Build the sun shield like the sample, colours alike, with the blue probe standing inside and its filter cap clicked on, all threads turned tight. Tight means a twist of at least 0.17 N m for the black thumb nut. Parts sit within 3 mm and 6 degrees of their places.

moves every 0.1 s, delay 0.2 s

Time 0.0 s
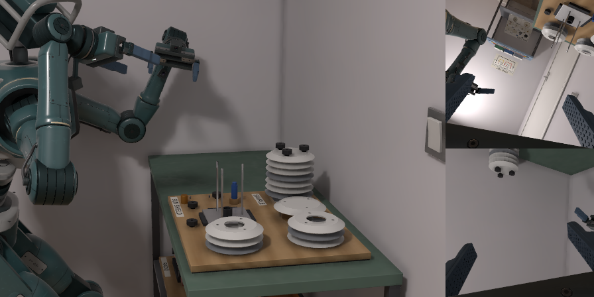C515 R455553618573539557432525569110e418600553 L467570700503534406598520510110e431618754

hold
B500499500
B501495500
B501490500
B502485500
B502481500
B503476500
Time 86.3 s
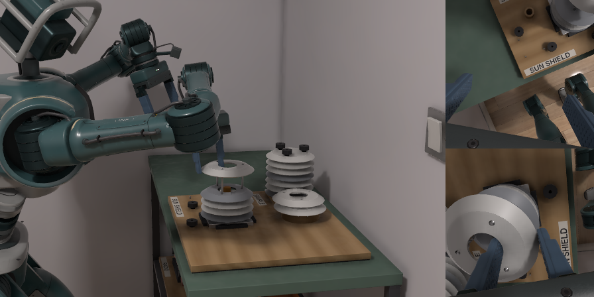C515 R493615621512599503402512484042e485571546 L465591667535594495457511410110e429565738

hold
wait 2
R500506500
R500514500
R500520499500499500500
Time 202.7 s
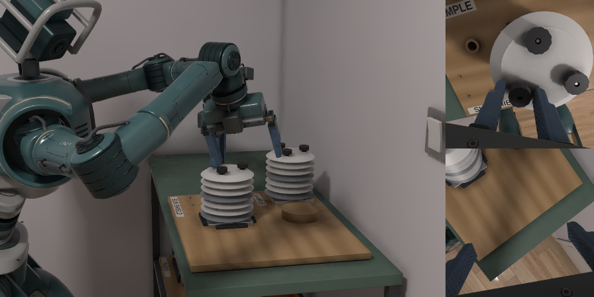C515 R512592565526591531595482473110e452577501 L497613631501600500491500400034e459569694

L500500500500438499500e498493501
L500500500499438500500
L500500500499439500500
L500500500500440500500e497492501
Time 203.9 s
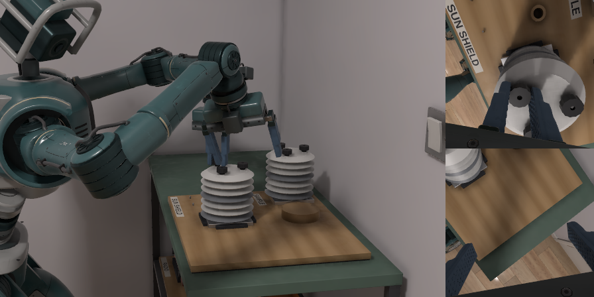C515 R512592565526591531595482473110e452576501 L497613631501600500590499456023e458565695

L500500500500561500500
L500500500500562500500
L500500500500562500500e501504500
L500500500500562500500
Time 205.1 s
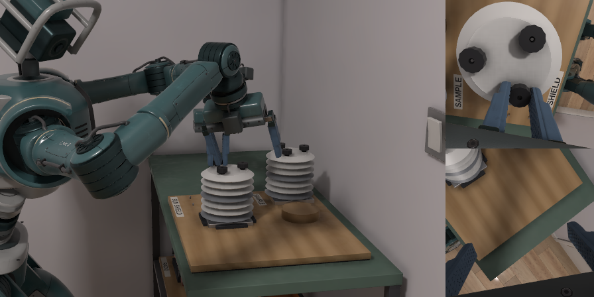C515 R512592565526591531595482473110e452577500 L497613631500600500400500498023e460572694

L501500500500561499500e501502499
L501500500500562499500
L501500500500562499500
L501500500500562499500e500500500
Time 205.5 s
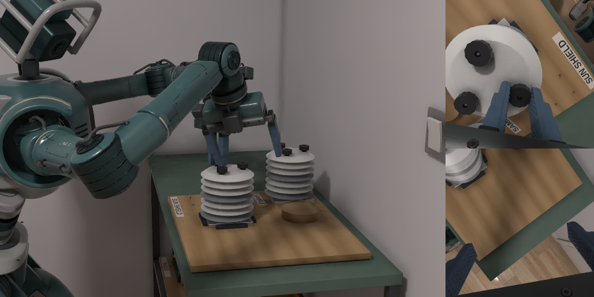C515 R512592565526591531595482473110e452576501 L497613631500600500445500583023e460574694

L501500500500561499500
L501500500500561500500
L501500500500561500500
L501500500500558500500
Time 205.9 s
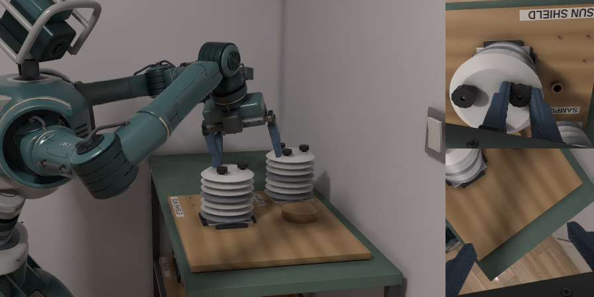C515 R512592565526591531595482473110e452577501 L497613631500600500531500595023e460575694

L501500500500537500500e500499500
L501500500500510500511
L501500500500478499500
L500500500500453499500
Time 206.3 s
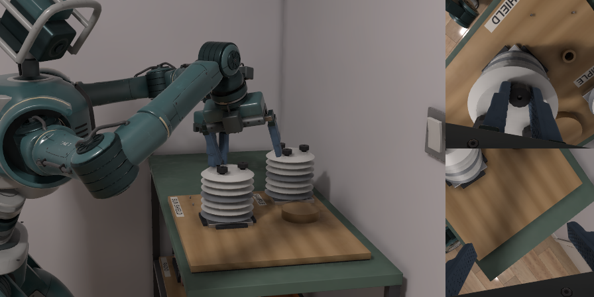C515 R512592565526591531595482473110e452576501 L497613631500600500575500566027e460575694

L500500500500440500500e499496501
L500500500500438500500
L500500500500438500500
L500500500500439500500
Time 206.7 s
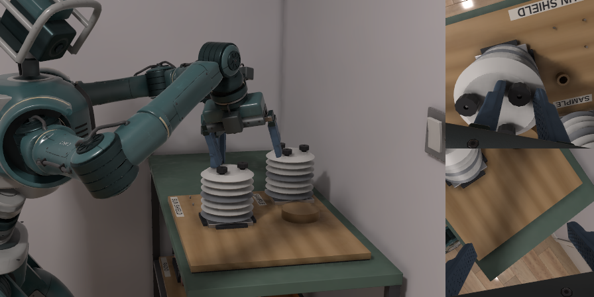C515 R512592565526591531595482473110e452576501 L498613631501600499519500598034e460575694

L500500500500439500500e499497501
L500500500500438500500
L500500500500438500500
L500500500500439500500e499495500
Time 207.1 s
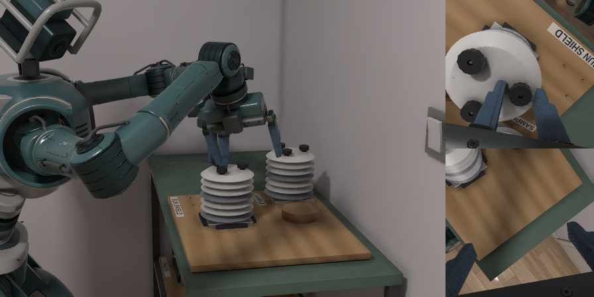C515 R512592565526591531595482473110e452576501 L498613631501600500427501568034e460574694

L500500500500439500500
L500500500499439500500
L500500500499439500500e499496501
L500500500500439500500
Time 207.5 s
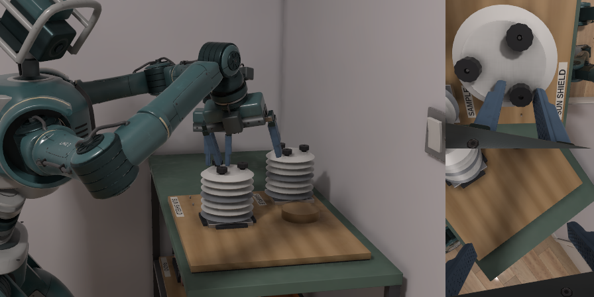C515 R512592565526591531595482473110e452577501 L498613631501600500401501486034e460572694

L500500500500438500500
L500500500500439500500e499495500
L500500500500439500500
L500500500500438500500
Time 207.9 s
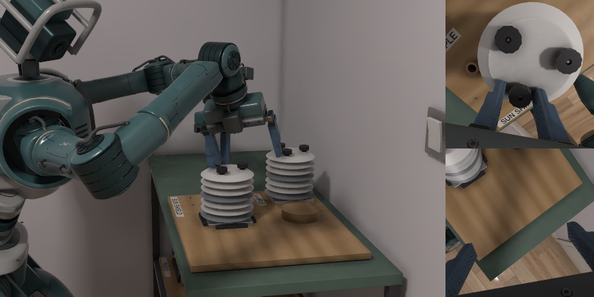C515 R512592565526591531595482473110e452577501 L498613631501600500448501415034e459570694

L499500500499438500500e499494501
L500500500500438500500
L500500500500438500500
L500500500500439500500e498493500
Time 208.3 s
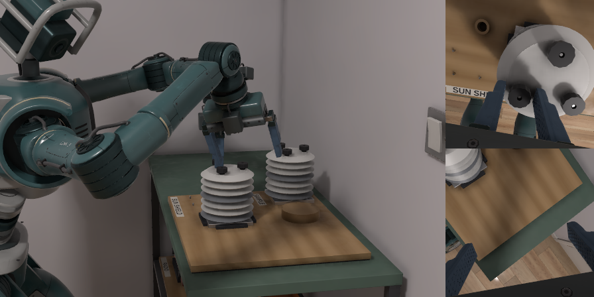C515 R512592565526591531595482473110e452576501 L498613631501600500534500406034e459568695

L500500501500439499500
L500500500500438499500
L500500500500439500500e498493500
L500500500499442500500
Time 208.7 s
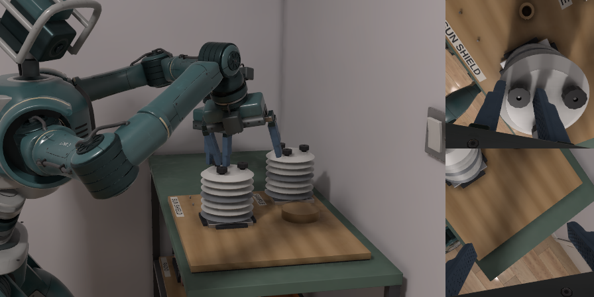C515 R512592565526591531595482473110e452577501 L497613631501600500594499467034e458566695

L500500500500463500500
L500500500500486500500
hold
hold
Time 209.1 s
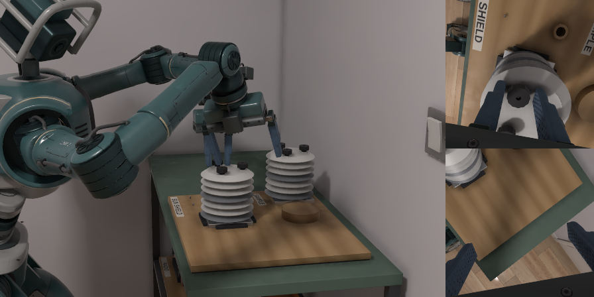C515 R512592565526591531595482473110e452576501 L497613631501600500597499522034e458564694

L500500500500525500478
L500500500500549500500e501505501
L500500500500560500500
L501500500500562500500
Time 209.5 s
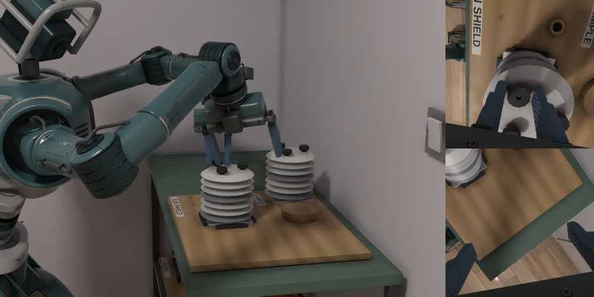C515 R512592565526591531595482473110e452576501 L497613631501600500600499499027e458564694

L501500500500562500500e501506501
L501500500500562500500
L501500500500561500500
L501500500500562500500e501505500
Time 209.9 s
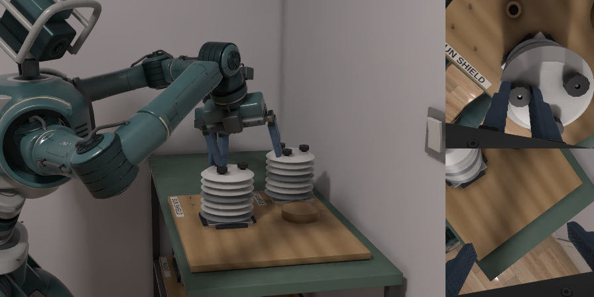C515 R512592565526591531595482473110e452576501 L497613631501600500554499416023e459568695

L500500500501561500500
L500500500501561500500
L501500500501561500500e501503498
L501500500500561500500
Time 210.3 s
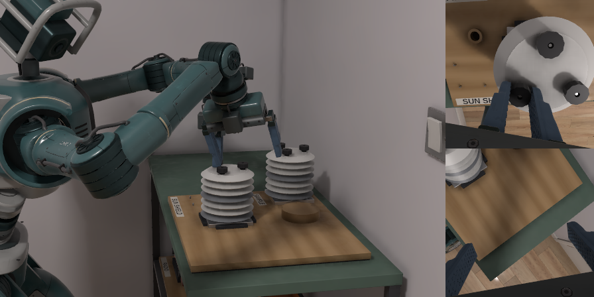C515 R512592565526591531595482473110e452576501 L497613631501600500478500402023e459570695

L501500500500562500500
L501500500501562500500e501503498
L501500500500561499500
L501500500500561499500
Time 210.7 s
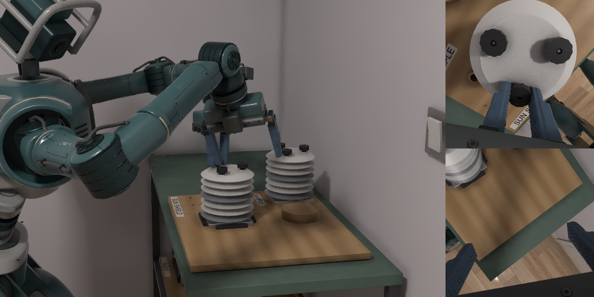C515 R512592565526591531595482473110e452577501 L497613631500600500406500466023e460572694

L501500500500562500500e500502500
L501500500500561500500
L501500500500561499500
L501500500500562499500
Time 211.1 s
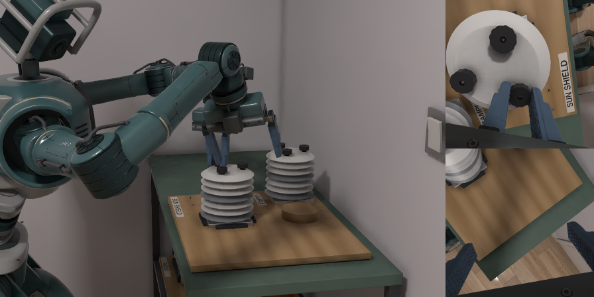C515 R512592565526591531595482473110e452577501 L497613631500600500409500541023e460573694

L501500500500561500500e500501500
L501500500500561500500
L501500500500561499500
L501500500500562499500e500502501
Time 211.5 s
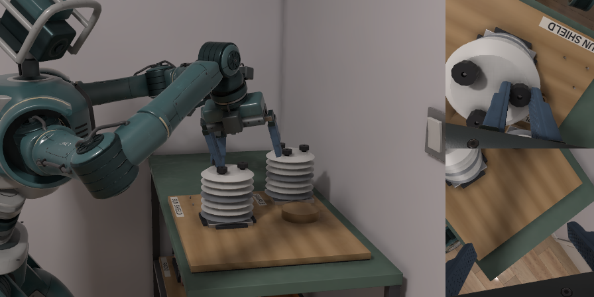C515 R512592565526591531595482473110e452576501 L497613631500600500485500599023e460575694

L501500500500562500500
L501500500500557500500
L500500500500536500500
L500500500500514500500
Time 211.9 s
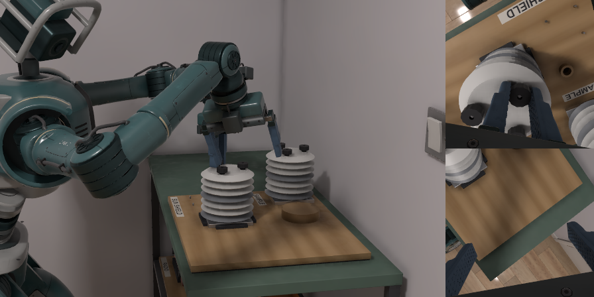C515 R512592565526591531595482473110e452576500 L497613631501600500558500581023e460576694

hold
hold
L501500500500475500511e499497501
L501500500500450500500
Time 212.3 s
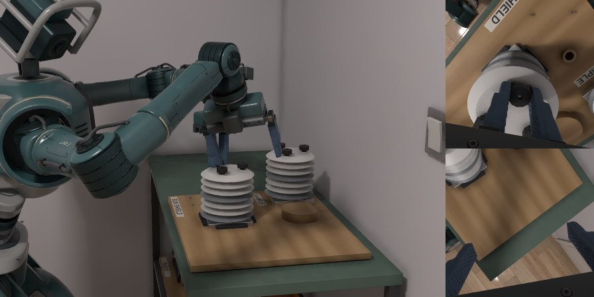C515 R512592565526591531595482473110e452576500 L497613631501600500575500566023e461576694

L501500500500439500500
L499500500500438500500e499495501
L499500500500438500500
L500500500500439500500
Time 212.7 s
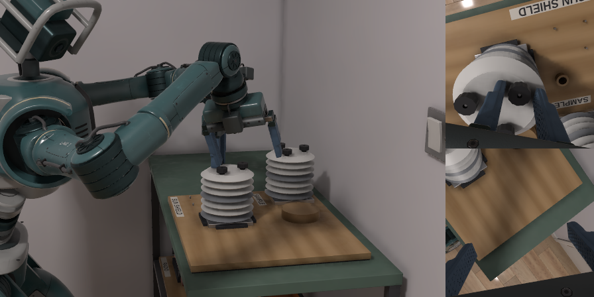C515 R512592565526591531595482473110e452577501 L498613631501600500516500599034e460576694

L500500500500438500500
L500500500500438500500e499496501
L500500500500438500500
L500500500500438500500
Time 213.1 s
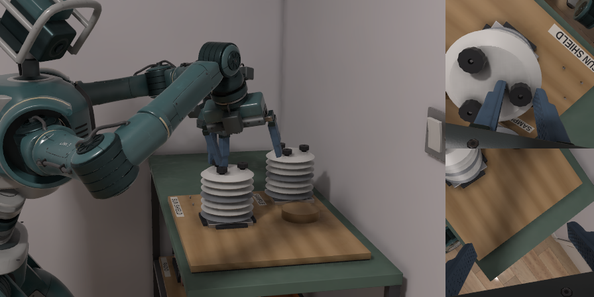C515 R512592565526591531595482473110e452577501 L497613631501600500426501567034e460574694

L500501500500438500500e499496501
L500500500500438500500
L500499500500438500500
L500500500500439500500
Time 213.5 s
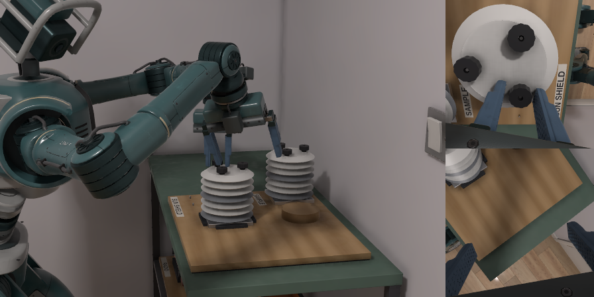C515 R512592565526591531595482473110e452576501 L497613631501600500401501483034e460572694

L500500500500438500500e499495500
L500500500500438500500
L500500501500438500500
L500500500500438500500e498493501
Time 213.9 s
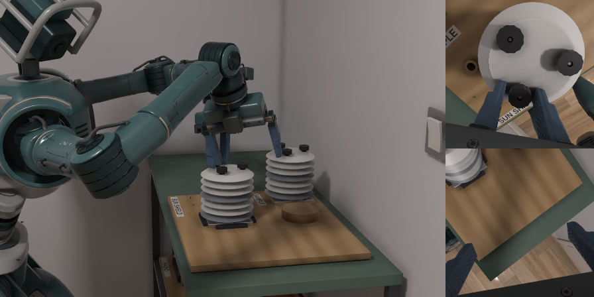C515 R512592565526591531595482473110e452577501 L497613631501600500442501419034e460571694

L500500500500438499500
L500500500500438499500
L500500500499438500500
L500500500499442500500e499494500
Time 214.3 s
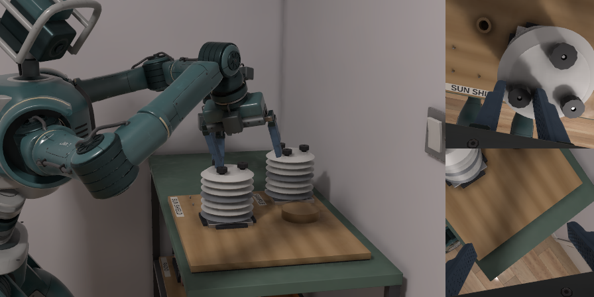C515 R512592565526591531595482473110e452577501 L497613631501600500538500408034e459568695

L500500500500463500500
hold
L500500500500498500500
hold
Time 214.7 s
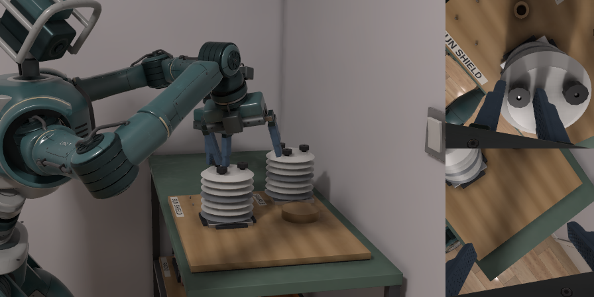C515 R512592565526591531595482473110e452577501 L497613631501600500581499441034e459567695

hold
L500500500500523500478
L500501500500546500500
L500501500500556500500e501504500
L500500500500557500500
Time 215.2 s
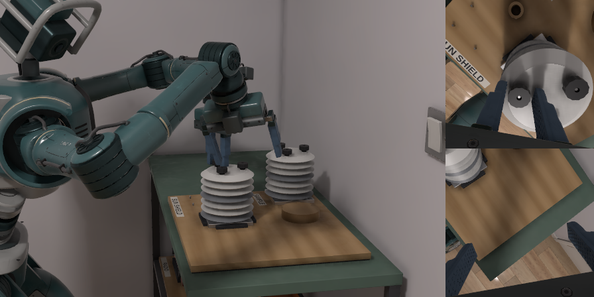C515 R512592565526591531595482473110e452577501 L497613631501600500567499426027e459567695

L500500500500557500500
L500500500500557500500
L500500500500557500500e501503499
L500500500500557500500
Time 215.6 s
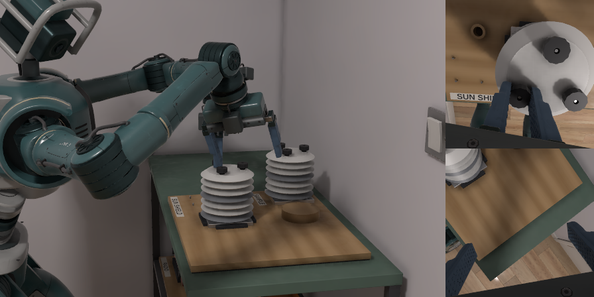C515 R512592565526591531595482473110e452577501 L497613631501600500491500400022e459570695

L500500501501556500500
L500500501501556500500
L500500501501557500500e501503499
L500500501501558500500
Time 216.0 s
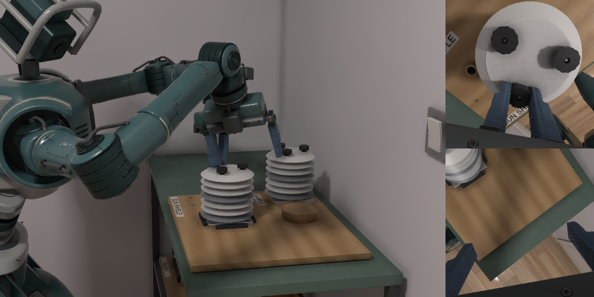C515 R512592565526591531595482473110e452577501 L497613631501600500421500438022e460572695

L501500501501558500500e500501500
L501500501501557500500
L501500501501556500500
L501500501501557500500e500500499
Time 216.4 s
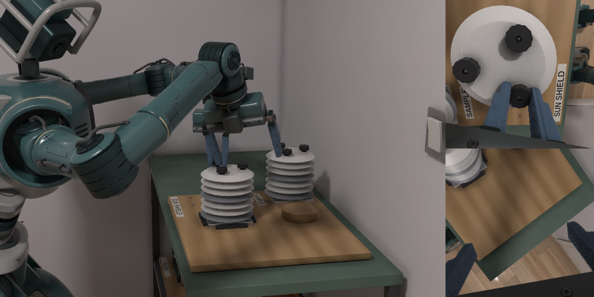C515 R512592565526591531595482473110e452576501 L497613631501600499401501517022e460573694

L501500501501557500500
L501501501501557499500
L501501501500557499500
L502500501500555499500
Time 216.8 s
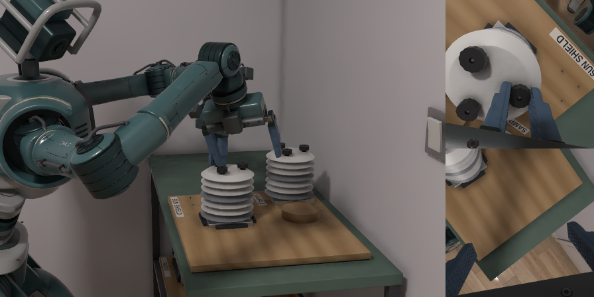C515 R512592565526591531595482473110e452577501 L497613631500600500445500584022e460574694

L500500500500498500500
hold
hold
hold
